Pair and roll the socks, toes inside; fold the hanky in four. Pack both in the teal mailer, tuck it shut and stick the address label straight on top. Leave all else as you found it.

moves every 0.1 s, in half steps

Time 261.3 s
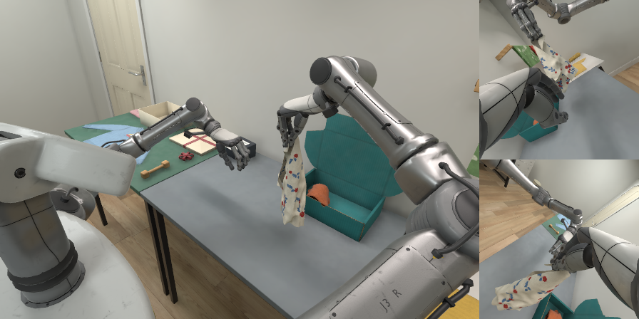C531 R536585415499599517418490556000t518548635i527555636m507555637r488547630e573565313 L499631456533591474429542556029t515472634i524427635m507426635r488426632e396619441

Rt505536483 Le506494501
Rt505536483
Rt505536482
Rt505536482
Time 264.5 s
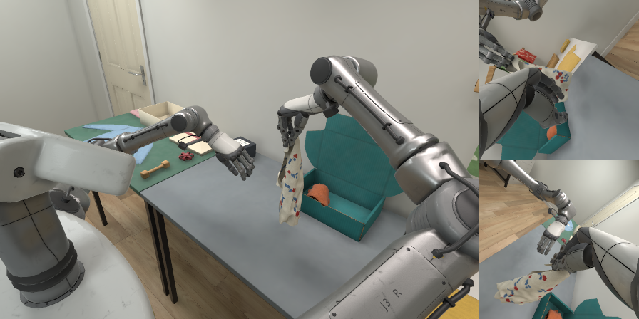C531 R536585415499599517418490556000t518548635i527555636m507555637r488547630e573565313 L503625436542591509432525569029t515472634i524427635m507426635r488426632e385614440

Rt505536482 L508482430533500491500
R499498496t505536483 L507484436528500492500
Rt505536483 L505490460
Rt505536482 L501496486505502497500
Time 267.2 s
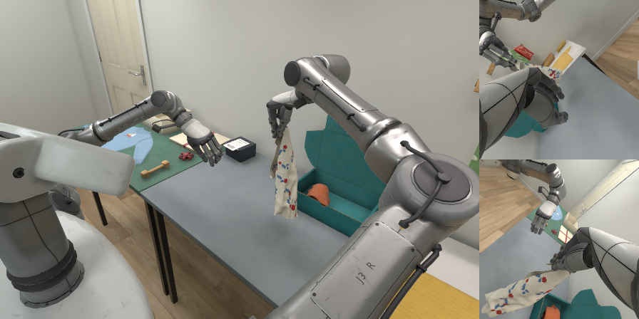C531 R531585429503599516431491572000t518548635i527555636m507554636r488547630e565560323 L476623453533594504430522568030t515472634i524427635m507426635r488426632e369606436

R473500572502534498500t504536483 L472500588468494513500
R473500572502534498500t504536483 L477504589468496513500
R475510562502530498500t504536483 L484504562477498511500
R480522545502524498500t504535483 L492502525490498506500
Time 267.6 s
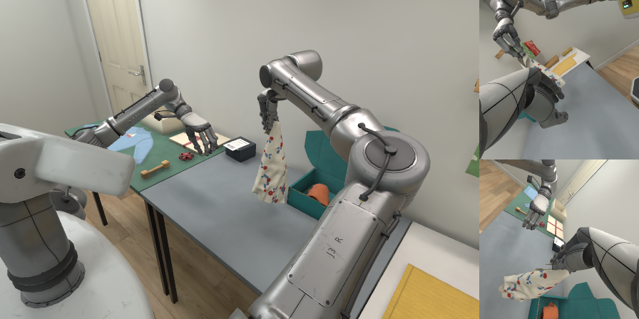C531 R525586444507599514450492586000t518548635i527555636m507554636r488547630e554557334 L470624470526595482427531560030t515472634i524427635m507426635r488426632e380606440

R488540518502514498500t504535483e488510518
R497558493502506498500t504535483
R503572478t504535483
R505576477t504535483
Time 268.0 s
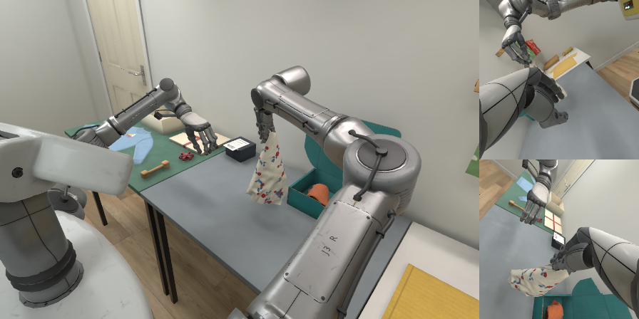C531 R523598447509599514457492590000t518549635i527555636m507554636r488547630e556561334 L469624471525595481426531559030t515472634i524427635m507426635r488426632e380606440

R506574473t504535483
R506570464t504535483e533532481
R508562455500498500500t504535483e535526473 L499496496500500500500
R512558449500496500500t504535483e536526469
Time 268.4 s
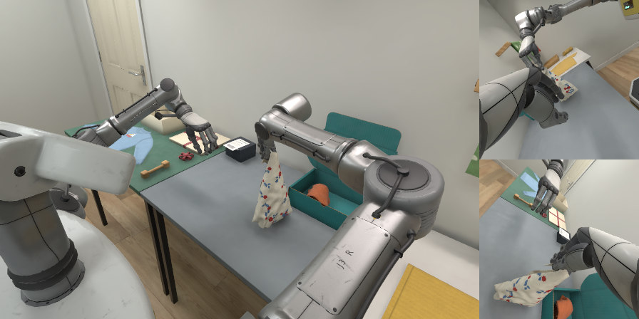C531 R525611442509599514457491590000t518549635i527555636m507554636r488547630e563566328 L469624472525595481426531559030t515472634i524427635m507426635r488426632e380606440

R514558446500496502500t504535483e536530467
R514558446500496502500t504535483 L500498498
R513558445500496502500t504535483
R513556445500496500500t504535483
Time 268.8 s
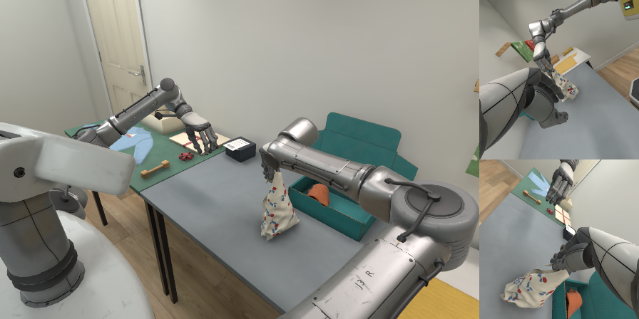C531 R528625430508599514454491588000t518549635i527555636m507554636r488547630e571572320 L469624472525595481426531559030t515472634i524427635m507426635r488426632e381606440

R513556445498496500500t504535483 L513502487502500502500
R513556443498494500500t504535483 L533506473503500505500
R515554442500492502500t504535483 L549510464503500505500
R518552440499492504500t504535483e526528457 L552510463505500505500
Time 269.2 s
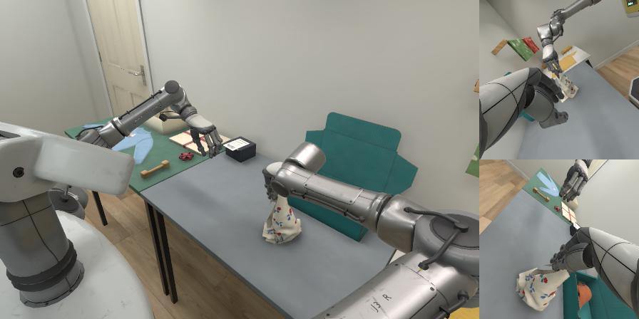C531 R530635421508599514451491587000t518549635i527555636m507554636r488547630e578579311 L473625469522596482425529559030t515472634i524427635m507426635r488426632e383607441

R518550440499490506500t504535483e525524454 L550510462505500505500
R518546439496488507500t504535483 L550510462505500503500
R519546437496486507500t504535483 L550510462505500503500
R519546437498486508500t504535483 L549512464505500505500
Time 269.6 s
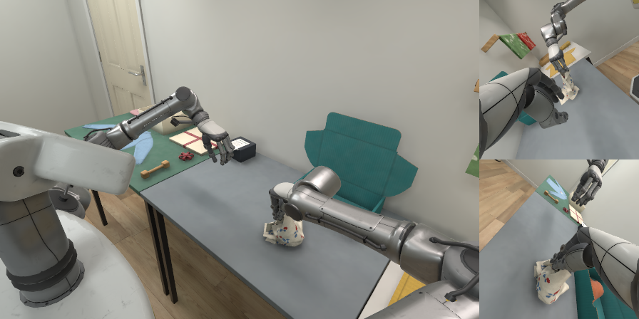C531 R534647407503599514444490582000t518549635i527555636m507554636r488547629e583584301 L485628461518597485424523561030t515472634i524427635m507426635r488426632e388609442

R519546437498486508500t504535483 L549512464505500505500
R519546437496486507500t504535483 L549512464505500505500
R519544437496486507500t504535483 L550510462503500503500e536504504
R519544437496486507500t504535483 L550510462503500503500
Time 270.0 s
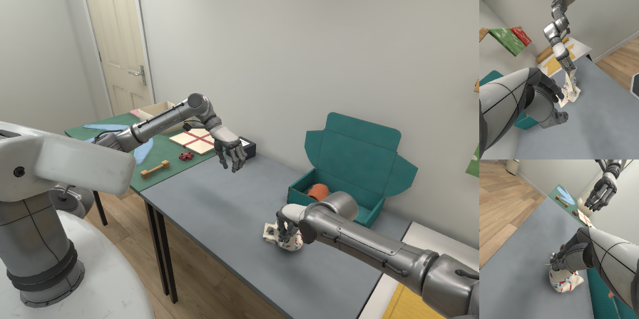C531 R538657394496599512437488576000t518549635i527555636m507554636r488547629e587588290 L495631454514598488423519561030t515472634i524427635m507426635r488426632e395610443

R519544437496486507500t504535483 L550510462505500503500
R516542438496486507500t504535483 L549510464505500505500
R515536442496486507500t504535483 L537508474
R515530444497486505500t504535483
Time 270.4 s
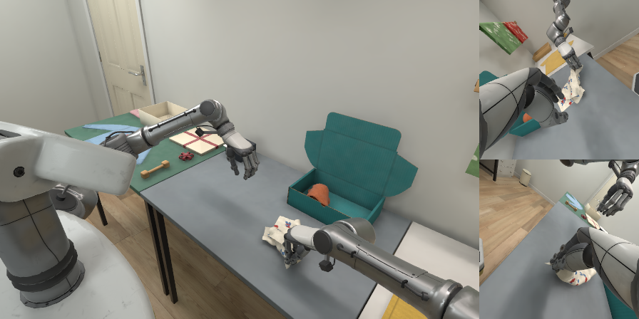C531 R541665383491599510431486571000t518549635i527555636m507554636r488547629e589594280 L504633448511599491423515562030t515472634i524427635m507426635r488426632e403611443

R513524445497486505500t504535483e505518468
R510520449497486505500t504535483
R510520449494484507500t504535483
R512520449494484507500t504535483
